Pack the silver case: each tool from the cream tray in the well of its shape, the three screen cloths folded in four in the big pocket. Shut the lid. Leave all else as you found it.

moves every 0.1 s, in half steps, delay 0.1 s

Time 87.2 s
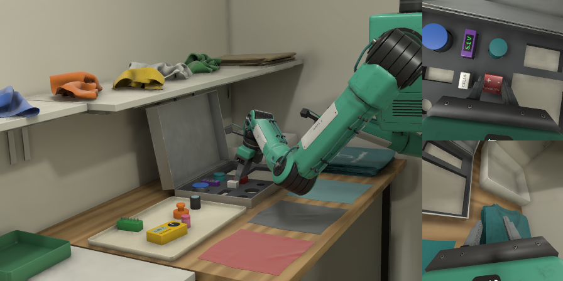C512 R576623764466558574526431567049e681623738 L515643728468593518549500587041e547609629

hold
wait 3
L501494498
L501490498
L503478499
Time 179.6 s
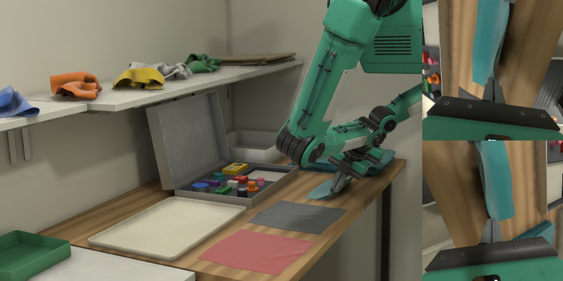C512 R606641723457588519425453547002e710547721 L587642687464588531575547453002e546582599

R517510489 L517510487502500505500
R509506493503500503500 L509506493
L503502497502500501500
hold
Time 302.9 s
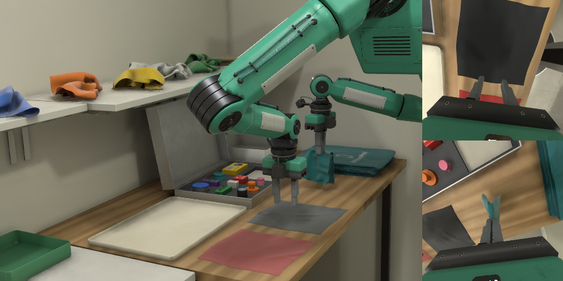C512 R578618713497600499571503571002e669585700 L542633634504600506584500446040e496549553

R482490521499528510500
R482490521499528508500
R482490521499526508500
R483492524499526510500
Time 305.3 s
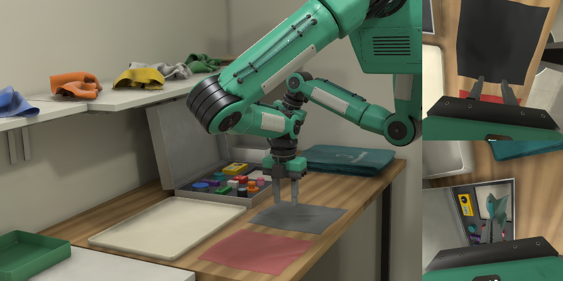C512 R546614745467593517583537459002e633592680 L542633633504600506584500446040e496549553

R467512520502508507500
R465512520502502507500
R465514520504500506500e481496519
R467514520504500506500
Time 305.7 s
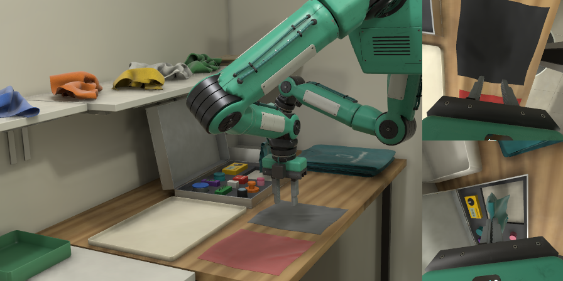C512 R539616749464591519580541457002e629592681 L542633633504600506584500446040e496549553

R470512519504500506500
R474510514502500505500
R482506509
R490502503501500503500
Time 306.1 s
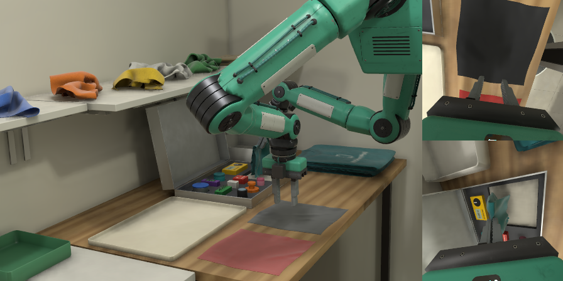C512 R533619753461589522579545458002e626591683 L542633634504600506584500446040e496549553

hold
hold
hold
hold
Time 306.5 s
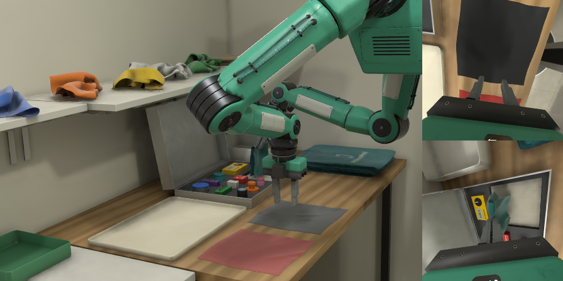C512 R532619753460589522579545458002e625591684 L542633633504600506584500446040e496549553

hold
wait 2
R499498502
R497498503499502502500
R487500508501502504500
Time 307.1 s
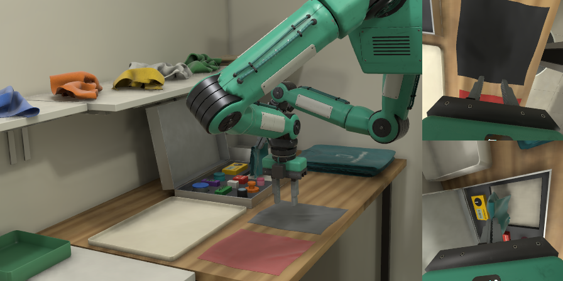C512 R532619753460589522579545458002e625591684 L542633633504600506584500446040e496549553

R479500512502500505500
R476500513502500505500
R479502512502500505500
R495508502502500505500
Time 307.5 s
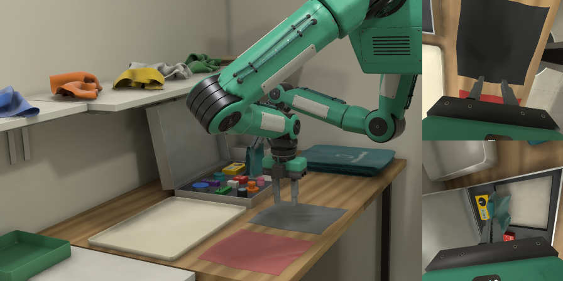C512 R528620756458588523577548458002e622590685 L542633634504600506584500446040e496549553

R510512495
R521514488
R524516487
R526518488
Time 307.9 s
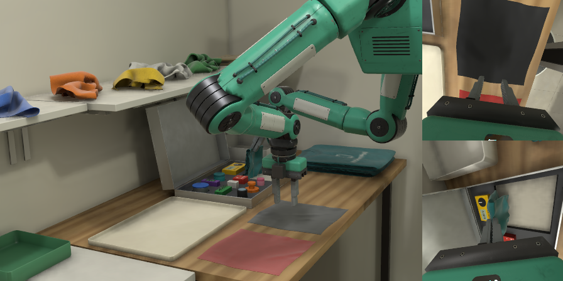C512 R528623755456587524576550459002e624591684 L542633634504600506584500446040e496549553

R526520486499500497500
R526520488
R526522488499500497500
R523520489499500497500
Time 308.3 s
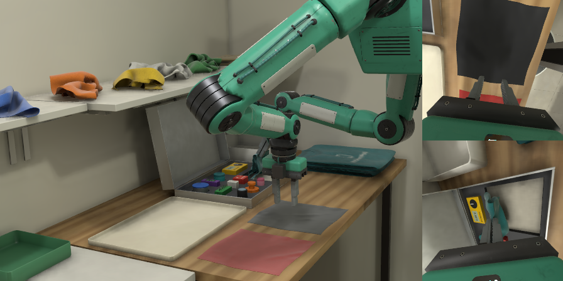C512 R534628752457587523577549458002e630592680 L542633633504600506584500446040e496549553

R519516490499500497500
R513510492
R508504496
hold
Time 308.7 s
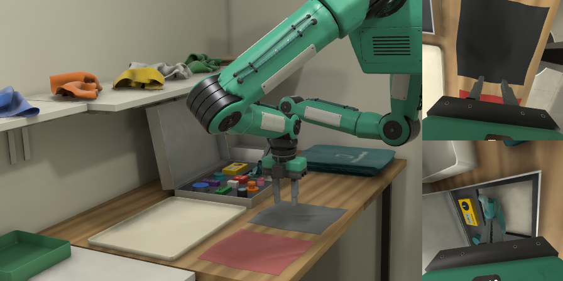C512 R537631751458588523578547458002e632592678 L542633633504600506584500446040e496549553

R503500499
hold
hold
R503500499e504500506
R505502498501502503500
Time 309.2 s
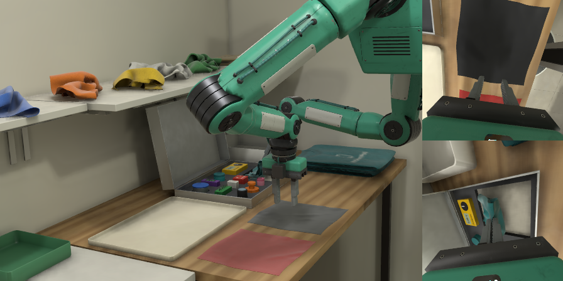C512 R537631750458588523578547458002e632592679 L542633633504600506584500446040e496549553

R510508497502502505500
R513512494505500510500
R516514491506500513500
R519516490508500513500
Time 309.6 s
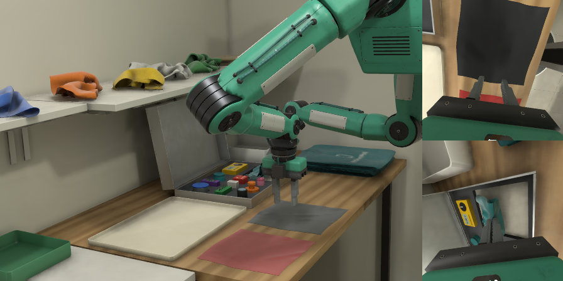C512 R539634750454585525575552459002e636592677 L542633634504600506584500446040e496549553

R518518491508500513500
R516518491508500513500
R515518493507500515500
R515516493507500515500
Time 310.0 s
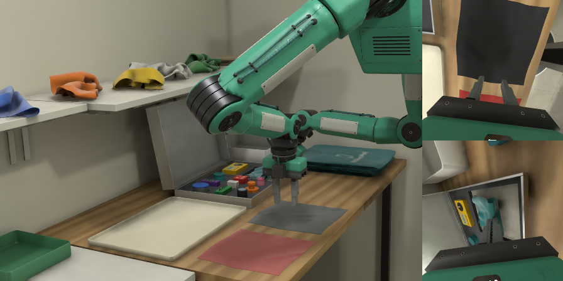C512 R542638748446579529570561462002e643592672 L542633633504600506584500446040e496549553

R513514494506500513500
R511512493505500510500
R508508496504500508500
R505504498
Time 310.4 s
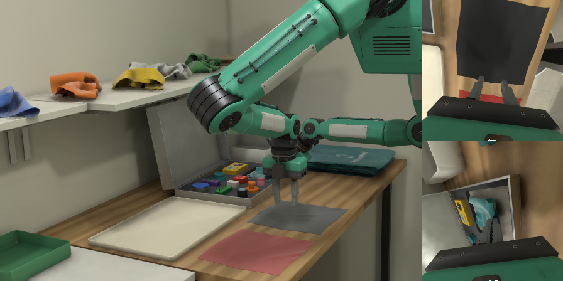C512 R545641746439572533564569465002e650592668 L542633633504600506584500446040e496549553

R503500499
R503500499
hold
hold
R502498501502500501514
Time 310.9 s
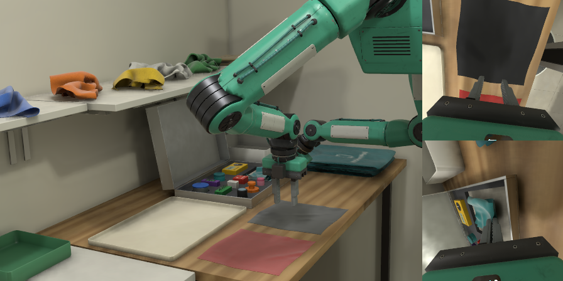C512 R545642746439572533564569465002e650592668 L542633634504600506584500446040e496549553

hold
R501498498
hold
hold
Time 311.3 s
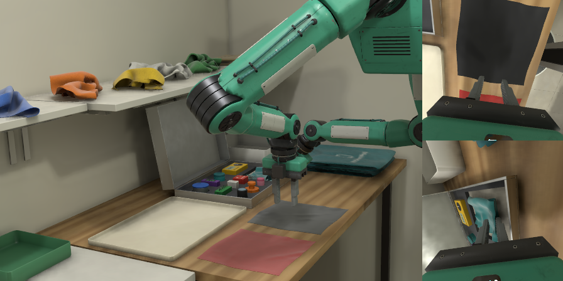C512 R545642746439572533563569466016e650592668 L542633634504600506584500446040e496549553

R503498499
R504496499
R508490496
R511484493
R515480493
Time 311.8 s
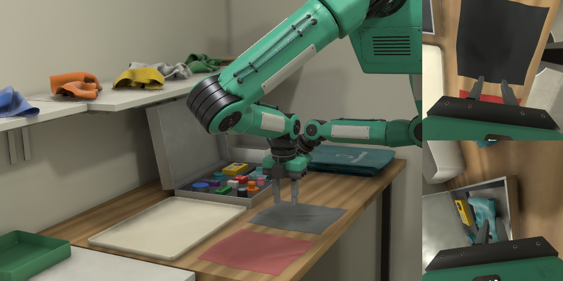C512 R546640746439572533563569466016e651592667 L542633634504600506584500446040e496549553

R518478491
R516476491
R516474491
R515470493
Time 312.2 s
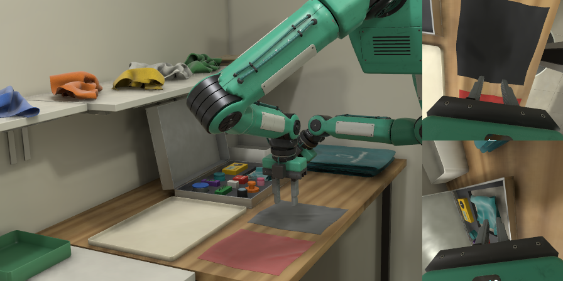C512 R549636744439572533563569466016e654591665 L542633633504600506584500446040e496549553

R516468491
R513468492
R511474493
R508482496
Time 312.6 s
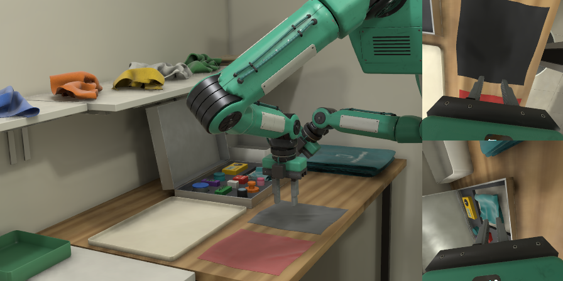C512 R552630743439572533563569466016e656590663 L542633633504600506584500446040e496549553

R505490498
Re504500508
hold
hold
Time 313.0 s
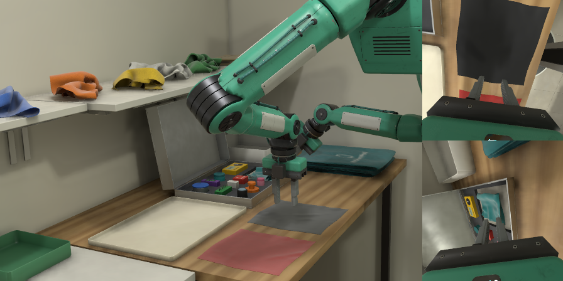C512 R553628742439572533563569466016e658590663 L542633633504600506584500446040e496549553

R500498500500498500500
R500498500501494498500
R498498499503488492500
R498500499502480488500
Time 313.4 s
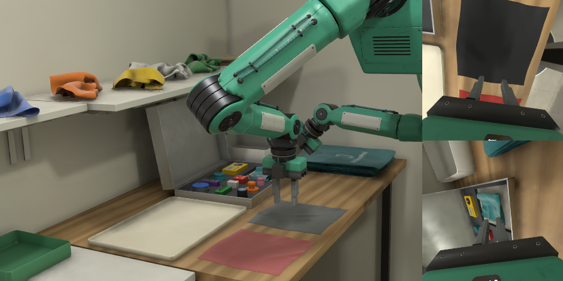C512 R553628742439572532564569467016e658590664 L542633633504600506584500446040e496549553

R498500499503472486500
R496500499505468485540
R496498501506468483540
R496498499504468482540
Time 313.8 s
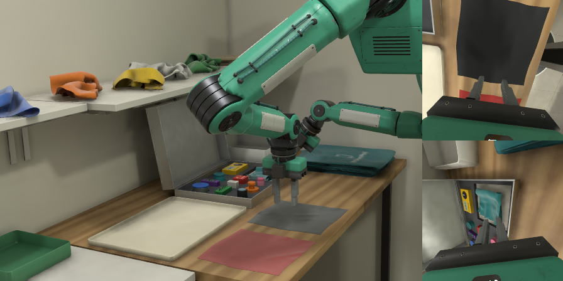C512 R551628742442578522577562485031e661590679 L542633634504600506584500446040e496549553

R496498499504470482533
R498500499504468482500
R498500499504468482500
R498498499505468485500
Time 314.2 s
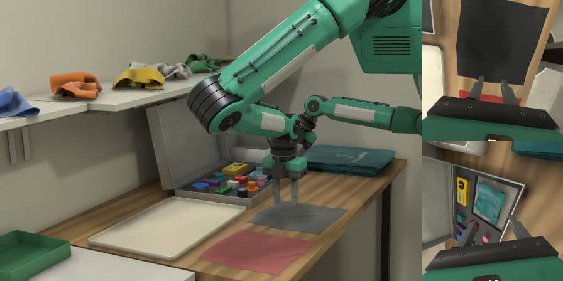C512 R551628742449585512586550506075e661589692 L542633634504600506584500446040e496549553

R496498499505468485500
R498498499504468482500
R498498499504470482500
R498498499504470482500
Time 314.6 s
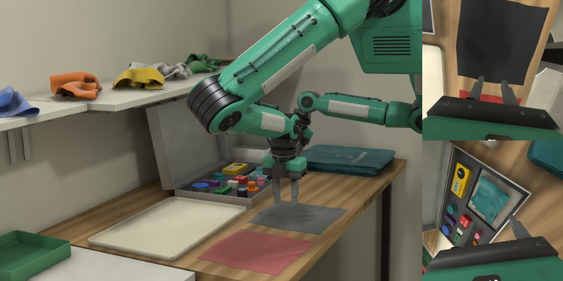C512 R550628742458591505588539528075e658586704 L542633634504600506584500446040e496549553

R498498499504468482500
R499498502503468484500
R499498502503468484500
R500498500506468483500
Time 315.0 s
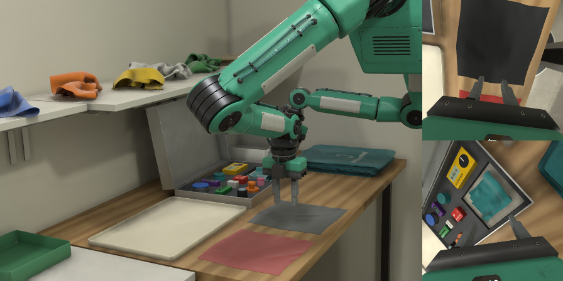C512 R549628743468595500584528547075e655584712 L542633634504600506584500446040e496549553

R498498499506468483500
R497500501504470482500
R497502503504470482500
R499508504505470485500
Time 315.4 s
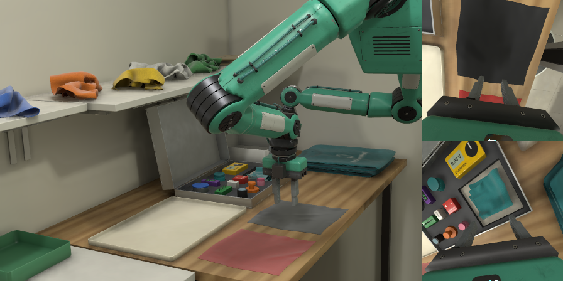C512 R549628743481598498573516566075e649581720 L542633634504600506584500446040e496549553

R497520503505470485500
R494530504503472484500
R494532506503474486500
R494528504504478489500
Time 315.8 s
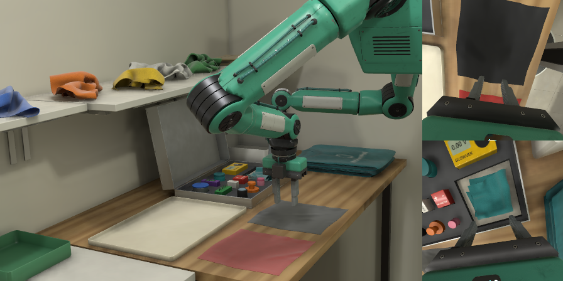C512 R547633744493600498558505581075e643579725 L542633634504600506584500446040e496549553

R497520501503486492500
R498510499501492496500
hold
hold
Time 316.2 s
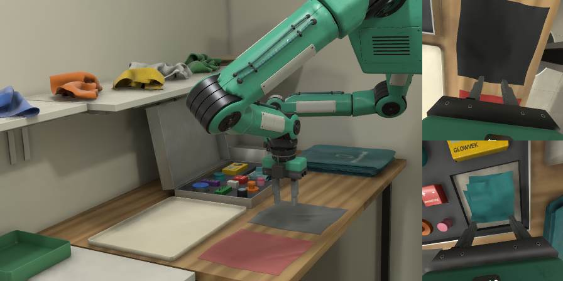C512 R546638745500600500548500588075e638578727 L542633634504600506584500446040e496549553

hold
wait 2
R503502499
R503506499
R501508498
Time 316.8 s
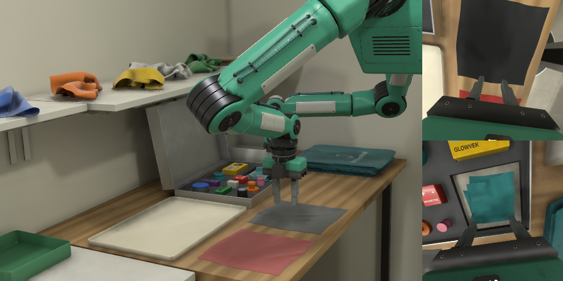C512 R546638745500600500548500588075e638578726 L542633634504600506584500446040e496549553

R501508498
R501508498
R503510499
R501510498
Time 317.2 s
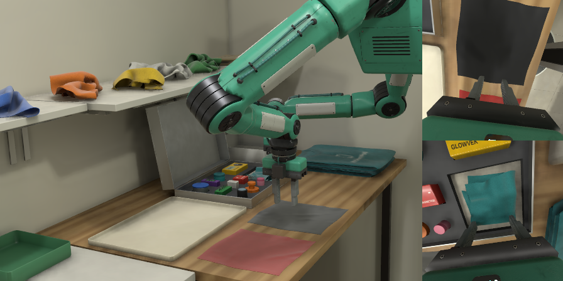C512 R546641745500600500548500588075e638578726 L542633634504600506584500446040e496549553

R501510498
R501510498
R502510501
R502508501
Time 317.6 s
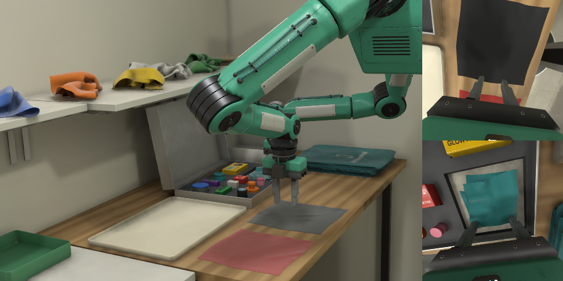C512 R546643745500600500548500588075e638579725 L542633634504600506584500446040e496549553

R503510499
R501498498
hold
hold
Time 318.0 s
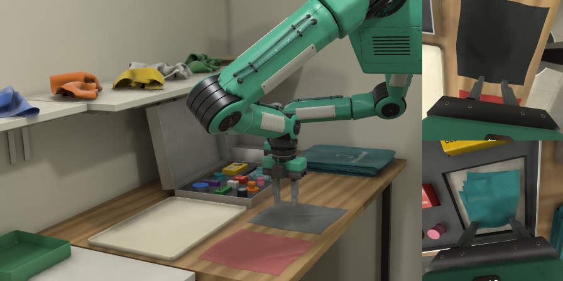C512 R546644745500600500548500588075e637579725 L542633634504600506584500446040e496549553

hold
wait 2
R503494499
R503488499
R503474499
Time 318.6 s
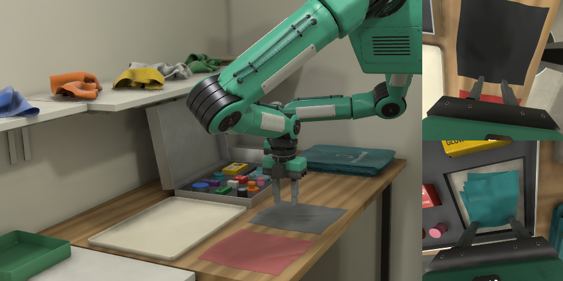C512 R546643745500600500548500588075e638579725 L542633634504600506584500446040e496549553

R503462497
R507456492500496500500
R510458484500490500500
R514468471500480500500
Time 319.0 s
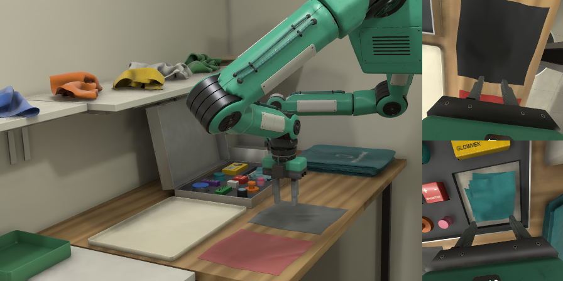C512 R547635744500600500546500589075e639578727 L542633634504600506584500446040e496549553

R521480459500472500500
R525488454499468502500
R526490452499466502500
R526492450499464502500
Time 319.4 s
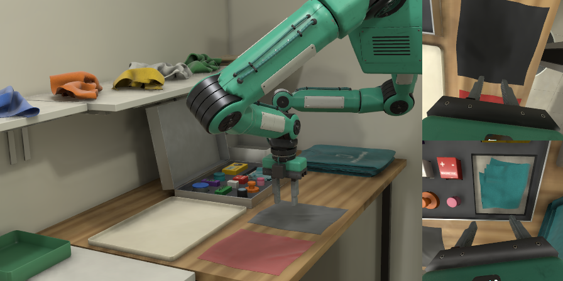C512 R552631736499600500526500596075e645577728 L542633634504600506584500446040e496549553

R524490449499464502465
R524490449499464502500
R523492447499464502500
R518496443499464502500
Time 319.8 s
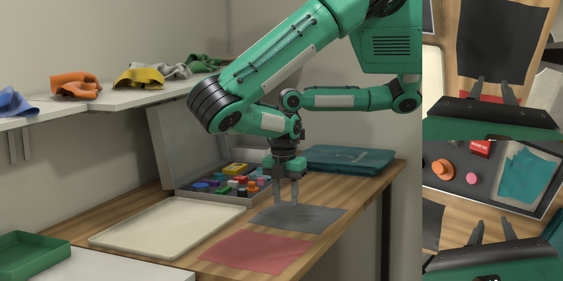C512 R556630725498600499500501600040e651576729 L542633634504600506584500446040e496549553

R516500438497464501500
R511502432497464501500
R508504429499464502500
R507506426499464502500
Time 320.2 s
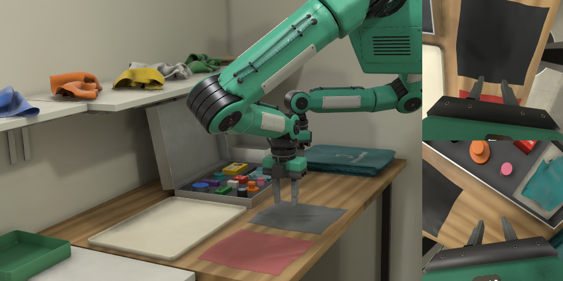C512 R559630712497600498473501596040e653575729 L542633634504600506584500446040e496549553

R506506428499464502500
R506504428499464502500
R506506428499464502500
R507506426497464501500
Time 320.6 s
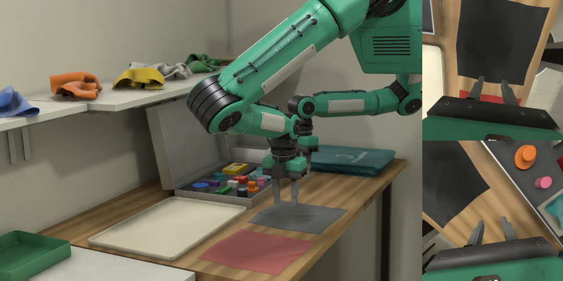C512 R560632696497600497448501585040e651577727 L542633634504600506584500446040e496549553

R507504426499464504500
R506504428499464504500
R506506428499464502500
R506506434499468502500
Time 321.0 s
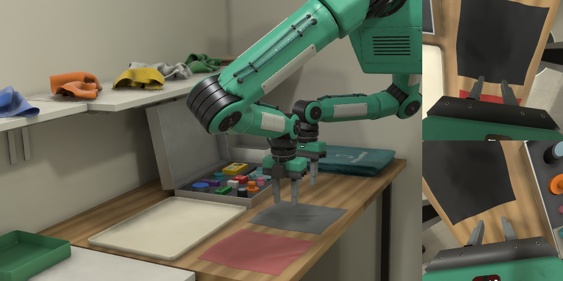C512 R562633681496600495427500568040e648579724 L542633634504600506584500446040e496549553

R507504445499472502500
R505502462499482502500
R503500480498490499500
R503500492
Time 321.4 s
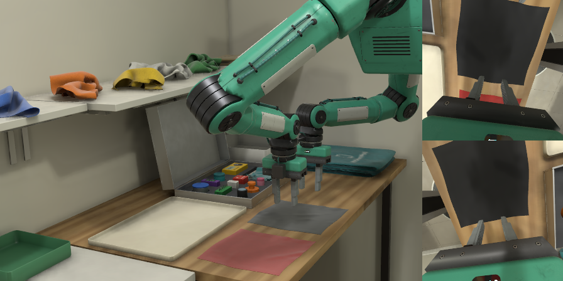C512 R562634670496600494416500554040e644581721 L542633633504600506584500446040e496549553

R501500498500500500500
hold
hold
R503502499500500500494 L501502498500500500494
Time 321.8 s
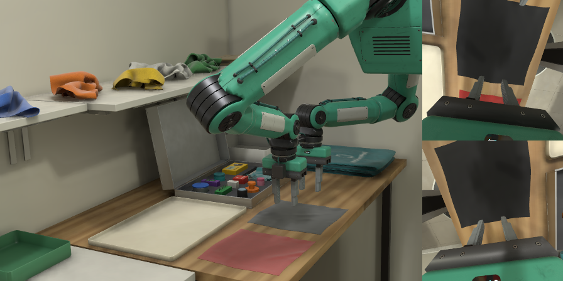C512 R562634670496600494416500554040e644581721 L542633634504600506584500446040e496549553

R502506501 L501508498
R502518501 L502522494
R500530500 L500536494
R500536500 L499544491
